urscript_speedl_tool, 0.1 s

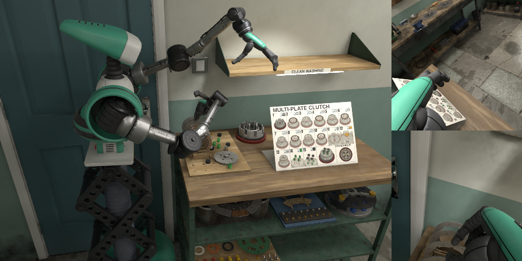R 0 632 1432, -44 89 13, -8 -18 98, 3, tips 15 34 125, 16 60 126, 6 44 74, -10 40 66, -22 39 60. L 227 308 1174, -15 95 -26, -97 -9 25, 96, tips 15 34 109, 21 -127 110, 4 -128 111, -13 -128 107, -30 -123 86. Base. Camera 801, 0 44 90, 100 0 0

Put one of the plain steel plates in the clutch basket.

speedl(in_tool([-0.025, -0.011, 0.053, 0.00, 0.00, 0.00]), a=5) # right
rq_move(246) # right
set_thumb([0.000, 0.000, 0.000]) # right
set_index([0.000, 0.000, 0.000]) # right
set_middle([0.000, 0.000, 0.000]) # right
set_ring([0.000, 0.000, 0.000]) # right
set_little([0.000, 0.000, 0.000]) # right
speedl(in_tool([0.000, 0.000, 0.000, 0.00, 0.00, 0.00]), a=5) # left
rq_move(0) # left
set_thumb([0.000, 0.000, 0.000]) # left
set_index([0.000, 0.000, 0.000]) # left
set_middle([0.000, 0.000, 0.000]) # left
set_ring([0.000, 0.000, 0.000]) # left
set_little([0.000, 0.000, 0.000]) # left
set_base([0.000, 0.000, 0.00])
